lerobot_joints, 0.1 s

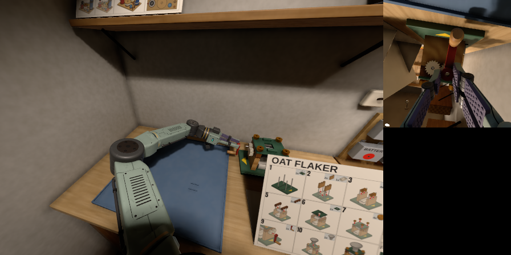R joints -40 96 105 81 1 63 -90, 755 -220 104, -25 -94 -25, 97 -21 -15, 21. Torso joints 601. Base. Camera 245 1 549, 83 1 -56, 1 -100 0
{"j1.pos": -40.1, "j2.pos": 96.3, "j3.pos": 105.4, "j4.pos": 81.5, "j5.pos": 0.6, "j6.pos": 63.0, "j7.pos": -90.4, "grip.pos": 18, "t1.pos": 600.6, "forward.pos": 0.0, "left.pos": 0.0, "turn_left.pos": 0.0}

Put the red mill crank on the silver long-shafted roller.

{"j1.pos": -39.4, "j2.pos": 96.3, "j3.pos": 105.7, "j4.pos": 82.4, "j5.pos": -0.6, "j6.pos": 61.2, "j7.pos": -92.8, "grip.pos": 11, "t1.pos": 600.6, "forward.pos": 0.0, "left.pos": -0.1, "turn_left.pos": 0.0}
